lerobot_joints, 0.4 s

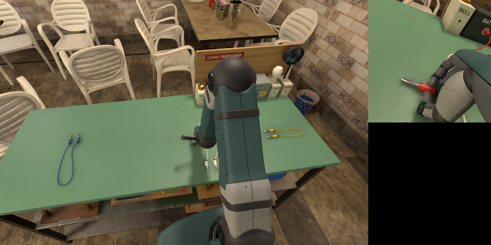R joints 8 41 130 -32 28, 540 -34 -4, 16 27 -95, 87 -50 1, 3, tips 17 33 107, 18 59 108, 6 43 71. Torso joints 600. Base. Head -15 49. Camera 15 153 769, 64 -17 -75, -26 -97 0
{"j1.pos": 7.6, "j2.pos": 41.3, "j3.pos": 129.6, "j4.pos": -31.9, "j5.pos": 28.1, "grip.pos": 3, "thumb_x.pos": 17.5, "thumb_y.pos": 33.1, "thumb_z.pos": 106.6, "index_x.pos": 18.2, "index_y.pos": 58.5, "index_z.pos": 108.1, "middle_x.pos": 6.5, "middle_y.pos": 43.1, "middle_z.pos": 70.7, "t1.pos": 599.6, "forward.pos": 0.0, "left.pos": 0.0, "turn_left.pos": 0.0, "pan.pos": -15.1, "tilt.pos": 48.6}

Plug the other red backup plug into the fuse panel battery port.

{"j1.pos": 7.8, "j2.pos": 44.6, "j3.pos": 132.5, "j4.pos": -44.8, "j5.pos": 42.0, "grip.pos": 2, "thumb_x.pos": 17.5, "thumb_y.pos": 33.3, "thumb_z.pos": 106.6, "index_x.pos": 18.3, "index_y.pos": 57.3, "index_z.pos": 107.6, "middle_x.pos": 6.5, "middle_y.pos": 43.2, "middle_z.pos": 71.0, "t1.pos": 599.6, "forward.pos": 0.0, "left.pos": 0.0, "turn_left.pos": 0.0, "pan.pos": -15.1, "tilt.pos": 48.6}
